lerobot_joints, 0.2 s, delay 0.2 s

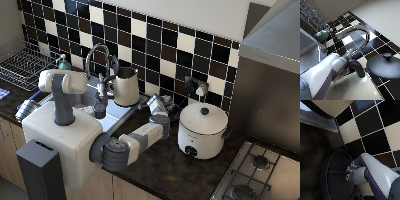R joints 73 4 -96 40 -144 36 -148, 799 -54 33, 34 -31 -89, 86 49 16, 0, tips 13 35 125, 21 50 125, 4 51 126, -13 47 122, -28 49 109. L joints 31 31 -48 89 119 64 12, 696 257 188, 95 -22 22, -22 -98 -4, 0, tips 65 -96 79, 21 -34 66, 5 -35 56, -11 -34 54, -29 -43 66. Torso joints 804. Base. Camera -748 -860 1479, 67 40 -62, 53 -85 2
{"right_j1.pos": 73.3, "right_j2.pos": 3.9, "right_j3.pos": -96.1, "right_j4.pos": 39.8, "right_j5.pos": -143.7, "right_j6.pos": 36.3, "right_j7.pos": -148.0, "right_grip.pos": 0, "right_thumb_x.pos": 12.8, "right_thumb_y.pos": 35.3, "right_thumb_z.pos": 125.3, "right_index_x.pos": 21.4, "right_index_y.pos": 49.7, "right_index_z.pos": 125.4, "right_middle_x.pos": 3.9, "right_middle_y.pos": 51.4, "right_middle_z.pos": 126.4, "right_ring_x.pos": -12.5, "right_ring_y.pos": 46.9, "right_ring_z.pos": 122.0, "right_little_x.pos": -27.8, "right_little_y.pos": 49.4, "right_little_z.pos": 109.1, "left_j1.pos": 30.6, "left_j2.pos": 30.9, "left_j3.pos": -48.0, "left_j4.pos": 88.8, "left_j5.pos": 119.5, "left_j6.pos": 64.2, "left_j7.pos": 12.0, "left_grip.pos": 0, "left_thumb_x.pos": 65.1, "left_thumb_y.pos": -95.6, "left_thumb_z.pos": 79.4, "left_index_x.pos": 21.4, "left_index_y.pos": -34.2, "left_index_z.pos": 65.7, "left_middle_x.pos": 5.1, "left_middle_y.pos": -35.1, "left_middle_z.pos": 55.9, "left_ring_x.pos": -11.4, "left_ring_y.pos": -34.1, "left_ring_z.pos": 53.6, "left_little_x.pos": -28.7, "left_little_y.pos": -43.1, "left_little_z.pos": 66.3, "t1.pos": 803.8, "forward.pos": 0.0, "left.pos": 0.0, "turn_left.pos": 0.0}

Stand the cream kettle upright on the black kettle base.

{"right_j1.pos": 74.9, "right_j2.pos": 10.0, "right_j3.pos": -96.2, "right_j4.pos": 50.9, "right_j5.pos": -146.0, "right_j6.pos": 40.6, "right_j7.pos": -144.1, "right_grip.pos": 0, "right_thumb_x.pos": 16.3, "right_thumb_y.pos": 51.8, "right_thumb_z.pos": 119.8, "right_index_x.pos": 20.2, "right_index_y.pos": 44.2, "right_index_z.pos": 122.5, "right_middle_x.pos": 4.4, "right_middle_y.pos": 45.9, "right_middle_z.pos": 123.5, "right_ring_x.pos": -12.5, "right_ring_y.pos": 46.8, "right_ring_z.pos": 122.0, "right_little_x.pos": -27.7, "right_little_y.pos": 49.3, "right_little_z.pos": 109.1, "left_j1.pos": 30.5, "left_j2.pos": 30.8, "left_j3.pos": -47.7, "left_j4.pos": 89.5, "left_j5.pos": 119.3, "left_j6.pos": 64.6, "left_j7.pos": 12.7, "left_grip.pos": 0, "left_thumb_x.pos": 64.0, "left_thumb_y.pos": -95.7, "left_thumb_z.pos": 79.7, "left_index_x.pos": 21.7, "left_index_y.pos": -35.6, "left_index_z.pos": 62.0, "left_middle_x.pos": 5.2, "left_middle_y.pos": -38.8, "left_middle_z.pos": 54.8, "left_ring_x.pos": -11.5, "left_ring_y.pos": -35.2, "left_ring_z.pos": 51.1, "left_little_x.pos": -28.9, "left_little_y.pos": -44.1, "left_little_z.pos": 64.7, "t1.pos": 804.1, "forward.pos": 0.0, "left.pos": 0.0, "turn_left.pos": 0.0}
